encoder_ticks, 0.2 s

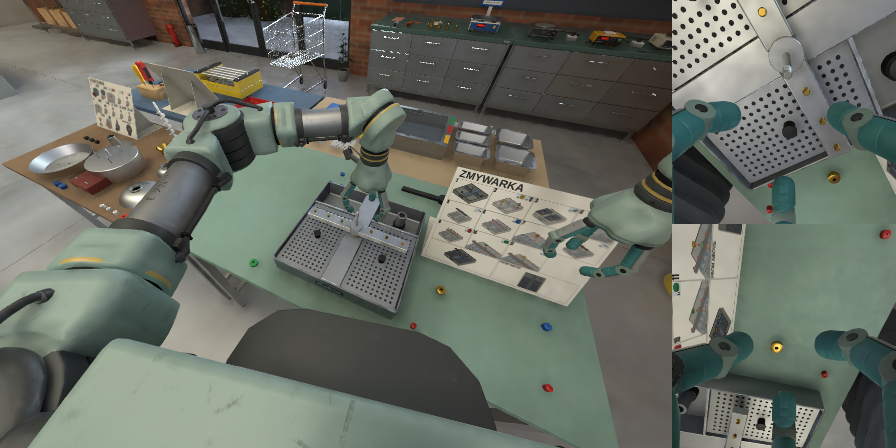R joints 110 71 -101 114 -119 116 35, 411 -378 290, 0 0 -100, -87 50 0, 48, tips 0 -32 147, 28 16 147, -28 16 147. L joints 90 14 -89 86 -125 111 22, 521 20 223, -1 -2 -100, 97 -25 -1, 66, tips 0 41 147, 35 -20 146, -35 -21 146. Torso joints 480. Base. Camera 103 20 659, 61 12 -78, 20 -98 0
3302,2850,897,3347,692,3363,2443,48,0,-32,147,28,16,147,-28,16,147,3072,2204,1039,3025,620,3306,2300,66,0,41,147,35,-20,146,-35,-21,146,480,0,0,2048

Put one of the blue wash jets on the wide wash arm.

3302,2852,897,3346,692,3362,2441,48,0,-32,147,28,16,147,-29,16,147,3073,2202,1039,3024,620,3306,2300,65,0,41,147,35,-21,147,-35,-22,146,480,-6,-31,2036
